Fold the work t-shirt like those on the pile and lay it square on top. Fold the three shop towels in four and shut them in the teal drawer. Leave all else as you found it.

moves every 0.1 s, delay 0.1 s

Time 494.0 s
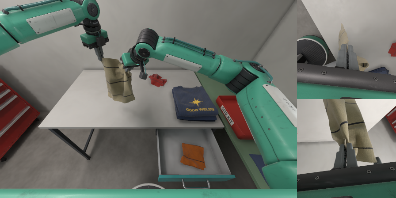C544 R472573380451573548419483443003e587554334 L435563393489599511557497582002e385523314 E500545

R496510498504495503500 L497491501506511510500
R496509498504495503500 L498490501508511508500
R497508497504495503500 L498490501509512506500
R497507497503496503500 L498490502509512505500
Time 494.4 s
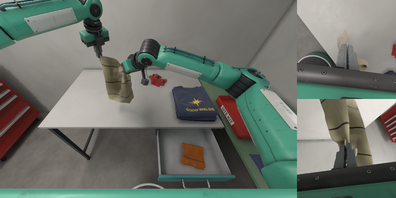C544 R471577379444568548425483436003e589560333 L434560394478595524569498572002e385520313 E500545

R497507498502497502511 L499491502510512504500
R498505499502497501500 L500491502510512504500
R500505498502497501523 L499491502510513504500
R509508495504496503500 L499491501509513504500e490499491
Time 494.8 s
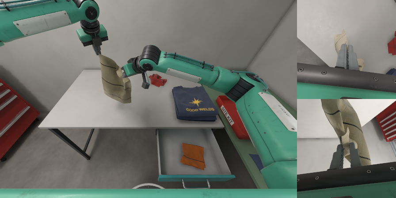C544 R469580379440565547429484432024e590564332 L433556396478589540582494558002e380519309 E500545

R517513493505494504500 L499491501510512504500
R521518492507491505500 L501490501510512505500
R518523492508489506500 L501492501510512505500
R509526494508489507500 L500493501509512504500
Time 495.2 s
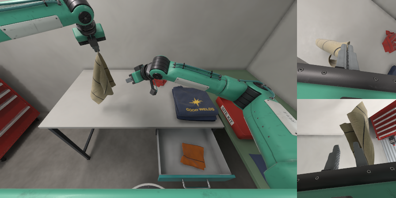C544 R476587377432557546437486423030e599571329 L432553397481580556591493541002e375519304 E500545

R501528496509489507500e514523488 L499493501509513504500
R495528497509488507500 L499492501510513504500
R493528497509488507500 L499493500510512504500
R490529497509489507500 L500494499509512504500
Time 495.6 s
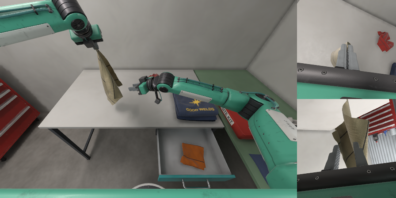C544 R476599375419544539453491412030e607581323 L432550398488570570597494522002e369521300 E500545

R488529498508489506500 L501494500509511504500
R485527499507490505500 L500495500508510504500
R486521500506492505500e488497507 L500496499507508503500
R492512499504496503500e492499504 L501497499505507502500
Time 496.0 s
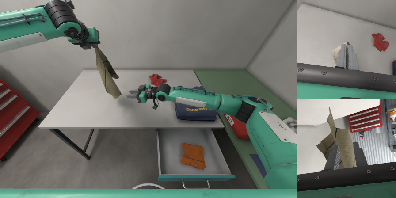C544 R470612375410533530468498405030e605585323 L431548398495561579600499507002e364524296 E500545

R498502499 L501496499504505502500
L502497498502503501500
hold
hold
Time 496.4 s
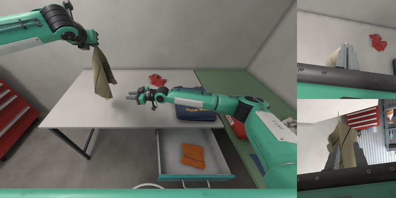C544 R468614375409531529469499405030e603585324 L432548398499557582600500500002e362526294 E500545

hold
hold
hold
R500498497
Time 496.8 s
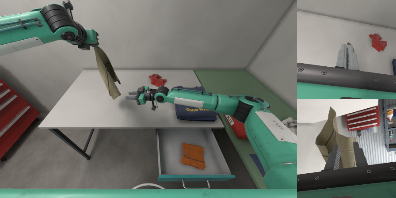C544 R468614375409531529469499405030e603585323 L432548398499557582600500501002e362526294 E500545

R499498497
hold
R500499498
hold
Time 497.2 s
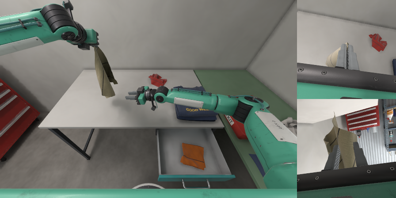C544 R468613375409531529469499405030e603585324 L432548398499557582600500501002e362526294 E500545

hold
hold
hold
hold
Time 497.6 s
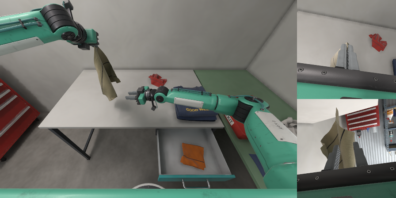C544 R468614375409531529469499405030e603585324 L432548398499557582600500501002e362526294 E500545

hold
hold
hold
hold
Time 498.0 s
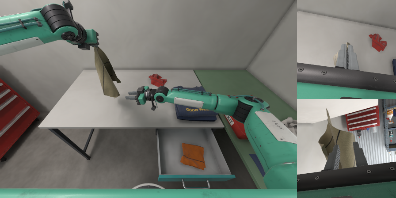C544 R468614375409531529469499405030e603585324 L432548398499557582600500501002e362526294 E500545

hold
hold
hold
hold
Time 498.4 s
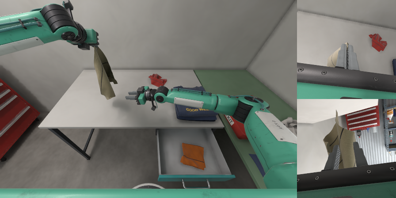C544 R468614375409531529469499405030e603585324 L432548398499557582600500501002e362526294 E500545

hold
hold
hold
hold
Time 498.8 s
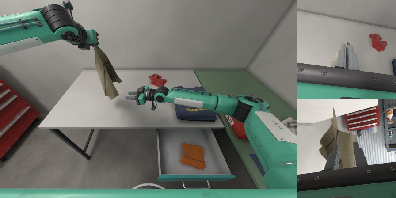C544 R468614375409531529469499405030e603585324 L432548398499557582600500501002e362526294 E500545

hold
hold
hold
hold
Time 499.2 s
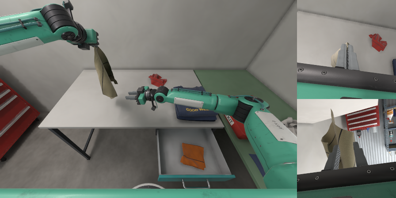C544 R468614375409531529469499405030e603585324 L432548398499557582600500501002e362526294 E500545

hold
hold
hold
hold
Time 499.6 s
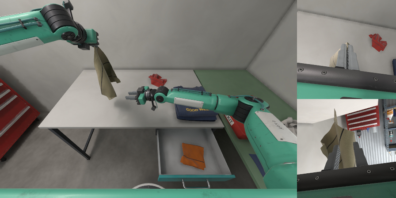C544 R468614375409531529469499405030e603585324 L432548398499557582600500501002e362526294 E500545

hold
hold
hold
hold
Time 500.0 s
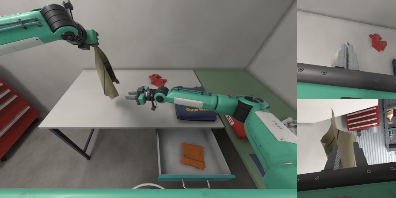C544 R468614375409531529469499405030e603585324 L432548398499557582600500501002e362526294 E500545

hold
hold
hold
hold
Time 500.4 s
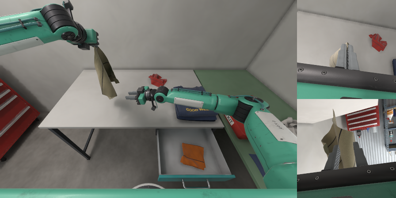C544 R468614375409531529469499405030e603585324 L432548398499557582600500501002e362526294 E500545

hold
hold
hold
hold
